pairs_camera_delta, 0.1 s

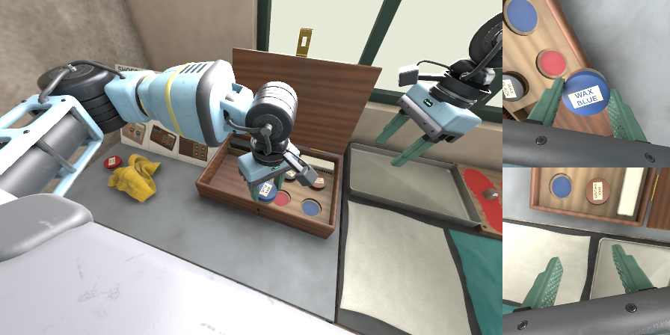R 301 -40 404, -24 63 74, -2 -76 65, 61. L 35 53 440, 2 65 76, -88 38 -30, 52. Base. Head 20 50. Camera 506, 0 -64 -77

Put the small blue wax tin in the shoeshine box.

R: position x=+0 y=+0 z=+0 rotation rx=+0.1 ry=+0.0 rz=+0.0 | L: position x=+54 y=-2 z=+1 rotation rx=+0.0 ry=+1.7 rz=+1.2 grip=-9 | base forward=+0 left=+0 turn_left=+0.0
